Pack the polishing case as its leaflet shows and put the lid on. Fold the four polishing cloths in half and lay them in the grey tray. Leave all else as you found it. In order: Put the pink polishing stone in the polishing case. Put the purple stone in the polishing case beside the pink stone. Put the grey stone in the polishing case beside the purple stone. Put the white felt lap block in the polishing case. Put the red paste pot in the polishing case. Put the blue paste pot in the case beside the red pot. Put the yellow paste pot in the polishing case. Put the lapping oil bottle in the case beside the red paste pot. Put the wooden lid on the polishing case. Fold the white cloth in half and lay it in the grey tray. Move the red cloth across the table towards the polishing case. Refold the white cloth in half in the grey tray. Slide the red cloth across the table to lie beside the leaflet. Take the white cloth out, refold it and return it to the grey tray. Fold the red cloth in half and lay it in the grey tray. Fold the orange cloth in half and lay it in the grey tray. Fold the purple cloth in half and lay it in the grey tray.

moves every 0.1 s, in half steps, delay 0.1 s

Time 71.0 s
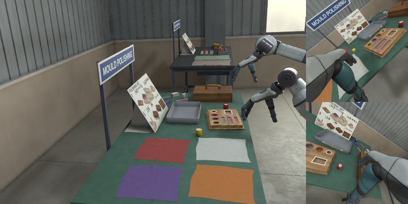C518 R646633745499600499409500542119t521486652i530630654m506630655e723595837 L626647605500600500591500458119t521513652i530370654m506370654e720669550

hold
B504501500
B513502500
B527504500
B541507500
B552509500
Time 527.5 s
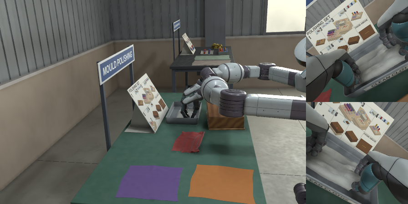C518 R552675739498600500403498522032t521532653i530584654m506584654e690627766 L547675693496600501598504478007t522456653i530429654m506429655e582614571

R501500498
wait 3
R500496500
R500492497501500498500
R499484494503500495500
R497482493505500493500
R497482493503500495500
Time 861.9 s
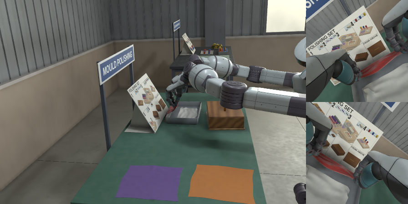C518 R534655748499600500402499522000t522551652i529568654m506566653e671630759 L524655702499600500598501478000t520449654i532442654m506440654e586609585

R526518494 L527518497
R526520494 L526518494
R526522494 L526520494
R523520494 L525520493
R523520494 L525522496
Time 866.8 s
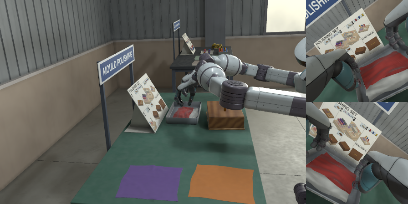C518 R551652742499600500402499522025t521535653i530580655m506580655e684629765 L540652695499600500598501478025t521465653i530420655m506419654e584605574

hold
hold
R499500492t500497500i500503500m500504500 L500500493t500503500i500496500m500496500
R497500483t500494500i500506500m500506500 L499498484t500506500i500494500m500494500
R495498472t500495500 L495498472t500505500
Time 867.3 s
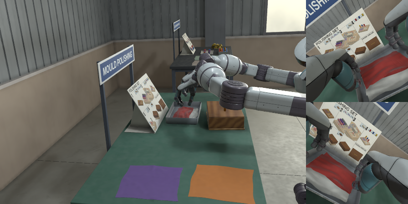C518 R551652741499600500402499522028t521534653i530582655m506582655e684629765 L540652694499600500598501478028t521466653i530418655m506417654e583605574

R495496465 L494496464i500497500
R493496454e482494495 L492496453
R492496445 L493496447e492494448
R491494433 L491496433e492494438
R489492424 L489492424e493492429
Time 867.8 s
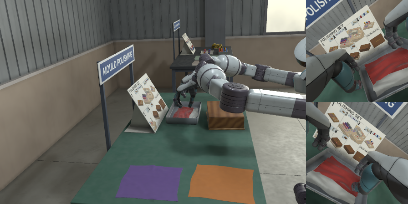C518 R549651731499600500402499522036t521530653i530586655m506586655e681629763 L539652683499600500598501478036t521470653i530414655m506413654e582605564

R489492414 L486492415e494500418
R487494408 L487492408e496502414
R486490402 L486490405e501498408
R486492402 L486490402e504496410
R487490403 L486492402e508498408
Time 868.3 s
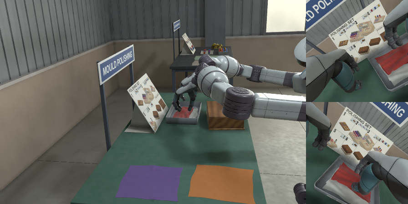C518 R546649708499600500402499522036t521530653i530586655m506586655e670629759 L536650661499600501598502478036t521470653i530414655m506413654e581605543

R487492403 L487492403e510502412
R488492402 L489492404e514502414
R493498402 L492496404e518502412
R497496403502500501500 L494496403
R502498403502502501500 L498498401
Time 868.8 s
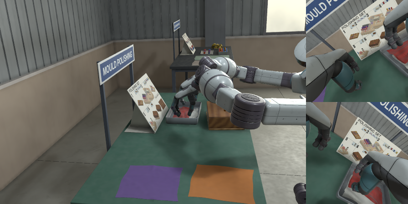C518 R544647684499600500402499522036t521530653i530586655m506586655e656628751 L533648637499600501598501478036t521470653i530414655m506413654e584605520

R507502403 L504502400
R508502401 L506502401498502499500e532506412
R510502402e450494460 L507504403e539504413
R510502402e447492453 L509502404e539506413
R510500402500502500500e448492452 L509500404e544508413
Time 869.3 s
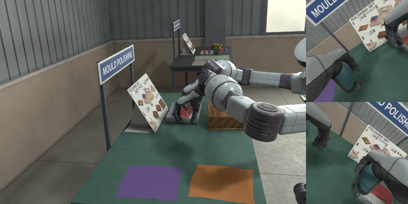C518 R545648659499600500403499522036t521530653i530586655m506586655e643628741 L534648613499600500597501477036t521470653i530414655m506413654e591607498

R511506408e450498450 L508504408501502498500e543510421
R507504441 L505504440
R502502477 L502502477
hold
hold
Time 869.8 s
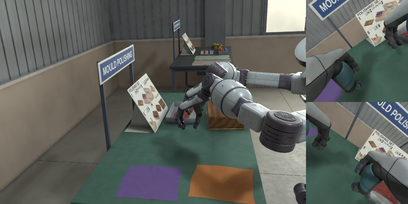C518 R547648644499600501403499524036t521530653i530586655m506586655e634627732 L536649597499600501597501476036t521470653i530414655m506413654e600609482

R502500501
R503500478 L502500477
R507502441 L505502440
R510504412500502500500 L509502411
R511502398e448494434 L509504399500502500500e557510422
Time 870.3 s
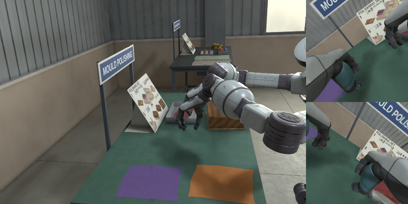C518 R548649638499600500403499524036t521530653i530586655m506586655e631627730 L536649591499600500597501476036t521470653i530414655m506413654e602610478

R511502400e449490433 L509504399e563506427
R512504403e452490432 L509504404e565508431
R515508405500502500500 L512508406e565512435
R516510404e459478433 L515508405500502500500
R519512403500502500500e463466435 L517512402
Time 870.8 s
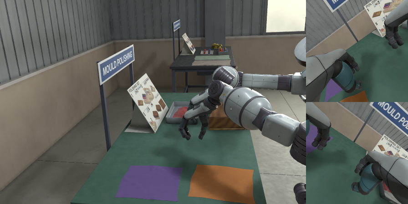C518 R551650613499600500403499525036t521530653i530586655m506586655e619625713 L539650567499600500597501475036t521470653i530414655m506413654e617613460

R523518404e463470430 L520518402
R522512406e469452432 L519514406500502500500
R525516408500502500500e472456432 L524518407
R525516408e476442430 L524518407
R527518406e477458425 L522518406
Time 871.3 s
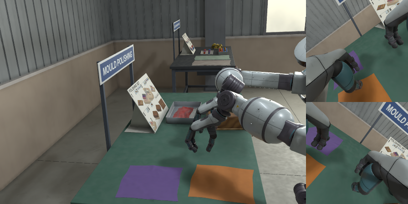C518 R557654589499600501404499527036t521530653i530586655m506586655e611616696 L544654543499600500596501474036t521470653i530414655m506413654e636617445

R524516407e479458422 L522518406500502500500
R524518407498502499500e481462416 L522518406
R524516407e482474414 L521518407
R527516406e484494415 L523516408
R526522411e485508416 L522520413498502499500
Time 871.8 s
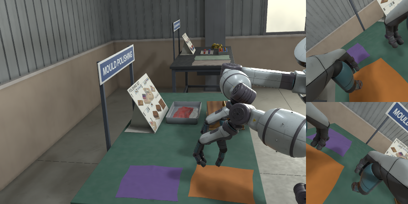C518 R563658566500600500404499528036t521530653i530586655m506586655e605606675 L550659520498600501596502473036t521470653i530414655m506413654e657620435

R521522422e492488421 L519522421
R516532435500502500500e494494435 L517532434
R512538452 L512540452
R507544469 L508544471
R503544485 L503544485
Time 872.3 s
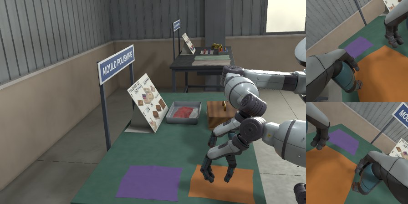C518 R568666549500600501404499529036t521530653i530586655m506586655e603606657 L554666503499600500596501472036t521470653i530414655m506413654e673622430

R502536494 L502536494
R502526497 L501528498
R501516498 L500516500
R500508500 L500508500
hold
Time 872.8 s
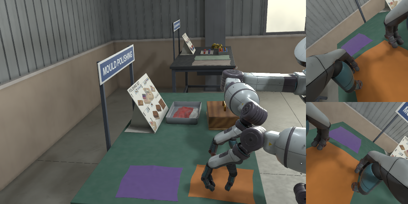C518 R568673547500600500404499529036t521530653i530586655m506586655e602611655 L554673501499600500596501472036t521470653i530414655m506413654e675622430

hold
R501504498 L501504498
R502510497 L502510497
R505518493e500502490 L503516495
R506520495 L505518493
R506518495 L505518493
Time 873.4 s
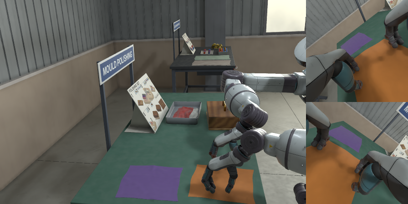C518 R569676546500600500404499529036t521530653i530586655m506586655e602612654 L555676501499600500596501472036t521470653i530414655m506413654e675622430

R505514496 L503514495501500498500
R502508497 L501508498
hold
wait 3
R500502500 L500502500
R500504500 L500504500
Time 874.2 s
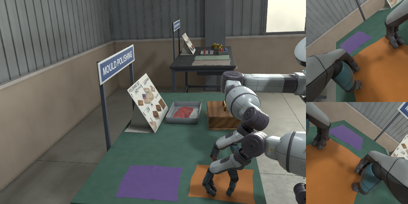C518 R569678546499600500404499529036t521530653i530586655m506586655e602613653 L555678500500600500596500472036t521470653i530414655m506413654e676622430

R500506500 L500506500
R500504500 L500506500
R500504500 L502506501
R500506500
L500506500
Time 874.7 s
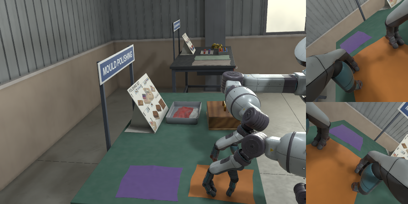C518 R570679546499600500404499529036t521530653i530586655m506586655e602614653 L555679500500600500596501472036t521470653i530414655m506413654e676622430

hold
Lt501501501
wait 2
Rt500503501i500496500m500496500 Lt501497500i500504500m500503500
Rt500505500i500495500m500495500 Lt501495500i500505500m500505500
Rt500505500i500494500m500494500 Lt501494500i500506500
R497506500t500506500i500495500m500494500 Li500507499m500505500
